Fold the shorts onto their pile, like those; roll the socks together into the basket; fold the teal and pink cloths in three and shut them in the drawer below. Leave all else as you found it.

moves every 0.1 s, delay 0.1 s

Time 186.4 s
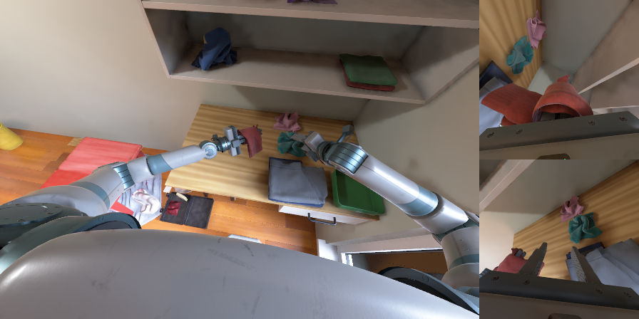C558 R565639360486567573572557461060e642610262 L525647382588509546483415549004e394625308 E510558

hold
hold
hold
L500498498
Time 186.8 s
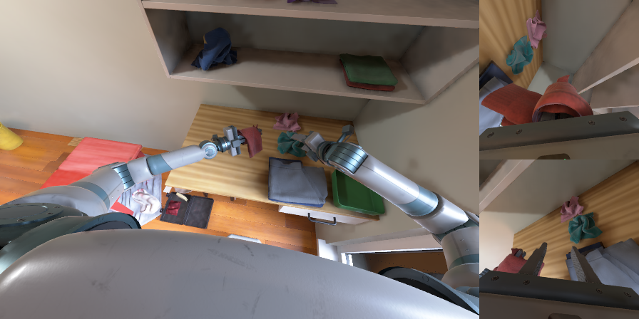C558 R565639360486567573572557461060e642610262 L525647382588509546483414549004e394625307 E510558

hold
hold
hold
hold
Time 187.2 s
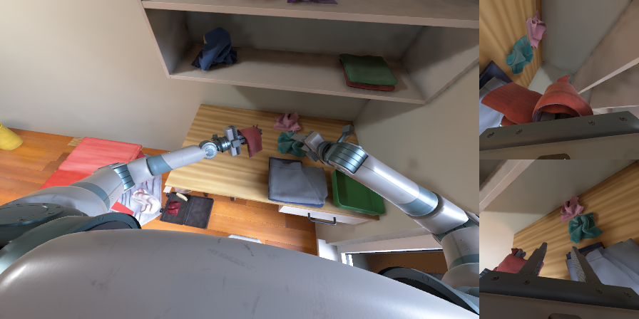C558 R565639360486567573572557461060e642610262 L525647382588509546483414549004e394625307 E510558

hold
hold
hold
hold
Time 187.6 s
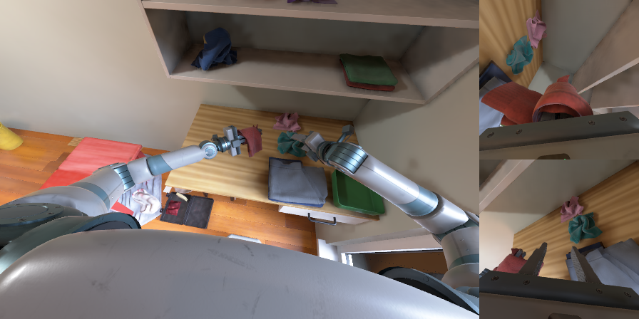C558 R565639360486567573572557461060e642610262 L525647381588509546483414549004e394625307 E510558

hold
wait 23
L500498499487498493500
L501498499474497487500
L501498498464496482500
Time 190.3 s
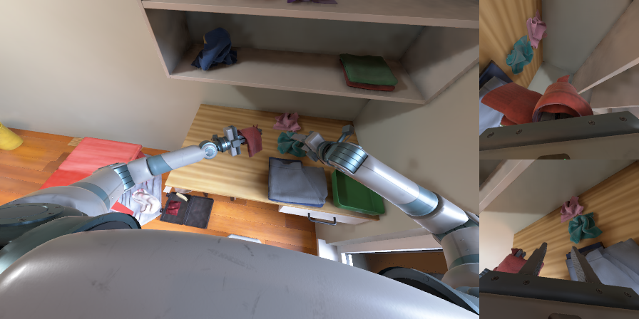C558 R565639360486567573572557461060e642610262 L525647382588509547481416551004e394626307 E510558

L500498498463496480500e503505496
L499498498463496480500
L499498499463496480500
L500498499462496481500
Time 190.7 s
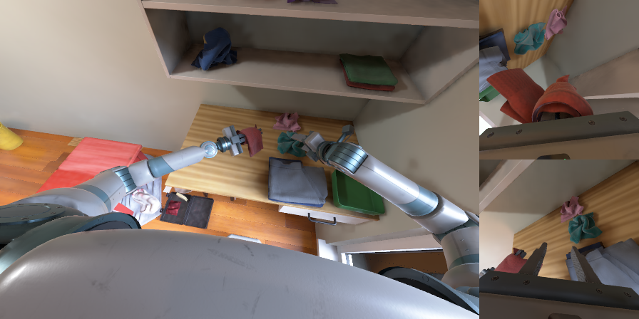C558 R565639360486567573572557461060e642610263 L526647381588509547463452579004e395628305 E510558

L500499498462496481500
L499499499462496481500
L500499498463497480500
L500498499463496480500
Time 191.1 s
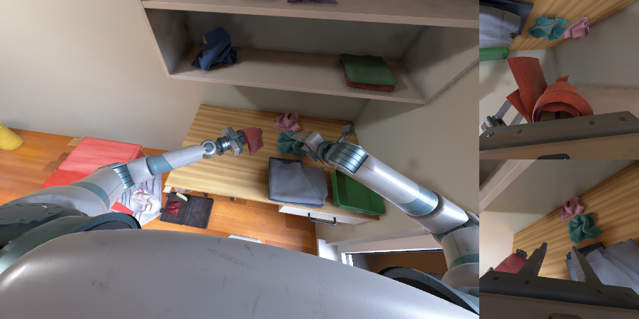C558 R565639360486567573572557461060e642610262 L525647381588509547453501588004e394625307 E510558

L500499498463496480500
L500499499463496481500
L500499499463497481500
L500498499463497481500
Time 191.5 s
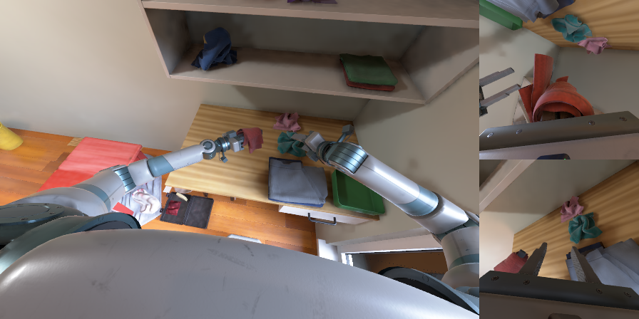C558 R565639360486567573572557461060e642610263 L526646381588509547455550574004e395627306 E510558

L499499499462496481500
L499499499462496481500
L499499499463496481500
L500499499463496480500
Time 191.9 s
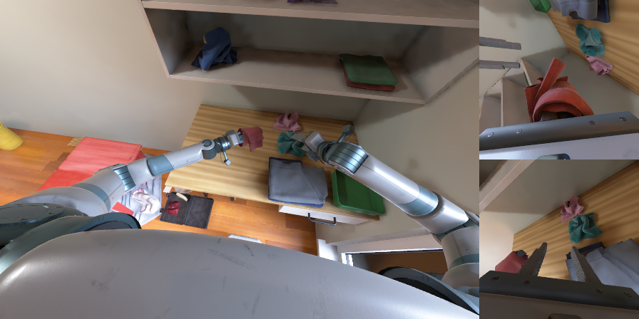C558 R565639360486567573572557461060e642610262 L526646381588509546469586541004e394626306 E510558

L500499499463496480500
L500499499462496480500
L499499499465497482500
L499499499475498487500
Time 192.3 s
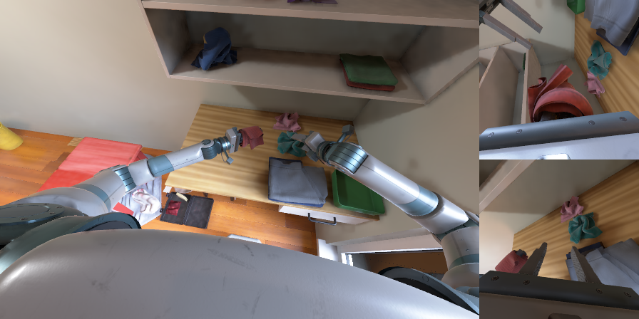C558 R565639360486567573572557461060e642610263 L526646381588509546491600497004e395627306 E510558

hold
hold
hold
hold
